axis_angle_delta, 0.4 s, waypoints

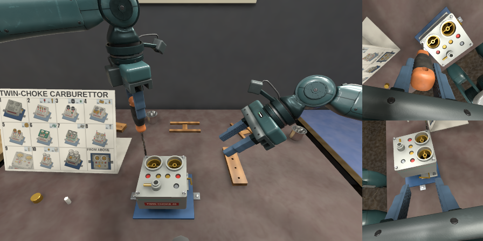R 415 -118 219, 1 72 -70, 100 0 1, 43. L 453 106 299, 0 0 -100, -83 -56 0, 31. Base. Head 0 37. Camera 116 0 520, 80 0 -60, 0 -100 0

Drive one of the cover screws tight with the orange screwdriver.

right position: 0.0 0.0 0.0
left position: 0.1 0.2 0.0; rotation: 0.00 0.00 1.00 55.1; gripper: 0.0
base: 0.0 0.0 0.0
